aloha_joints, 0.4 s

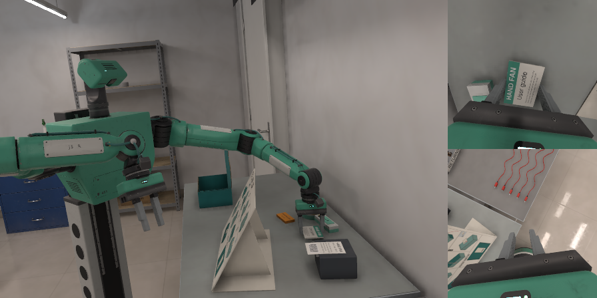R joints 110 46 -104 118 80 -81 80, 574 -201 290, 37 -7 -93, -14 -99 2, 30. L joints 68 53 -84 71 81 -74 -34, 657 467 20, 0 -1 -100, -79 -62 0, 69. Torso joints 646. Base. Camera 1292 -714 647, -65 73 -21, 76 65 -9
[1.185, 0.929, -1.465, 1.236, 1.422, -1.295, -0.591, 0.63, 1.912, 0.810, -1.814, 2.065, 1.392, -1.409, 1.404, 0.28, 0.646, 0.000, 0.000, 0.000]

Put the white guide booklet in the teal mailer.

[1.301, 0.982, -1.466, 1.325, 1.460, -1.410, -0.562, 0.54, 1.912, 0.810, -1.814, 2.065, 1.392, -1.409, 1.405, 0.28, 0.646, 0.000, 0.000, 0.000]
